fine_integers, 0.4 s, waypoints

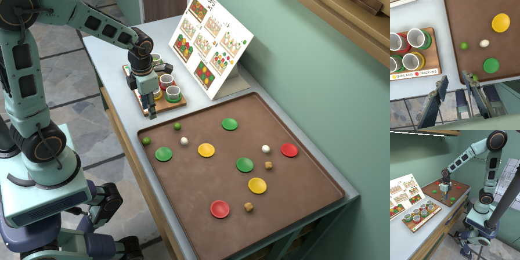R 369 105 104, 5 3 -100, 7 -100 -3, 43. Base. Camera 135 -652 918, 31 57 -76, 89 -45 4
36885,10506,10427,-31081,-1059,-861,4307,0,0,0

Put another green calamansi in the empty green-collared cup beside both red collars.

33981,4080,9527,-31408,589,-95,4307,2,-3,0
